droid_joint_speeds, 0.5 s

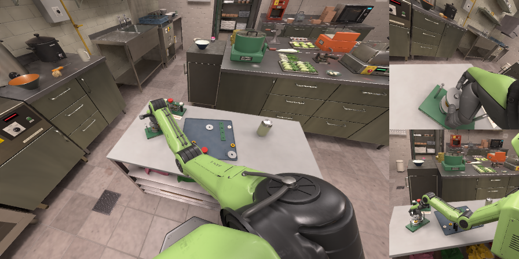R joints 45 -6 62 -70 3, 712 -76 68, 0 11 -99, 100 3 0, 26, tips 17 19 107, 16 75 107, 6 45 62, -10 43 56. Torso joints 578. Head -28 49. Camera 119 -37 633, 58 -31 -75, -48 -88 0

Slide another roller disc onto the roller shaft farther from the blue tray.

[-0.01, 0.00, -0.04, 0.05, -0.01, 0.89, -0.002, -0.016, 0.006, -0.002, 0.015, 0.006, 0.000, 0.000, 0.000, 0.000, 0.000, 0.000, 0.000, 0.00, 0.00]
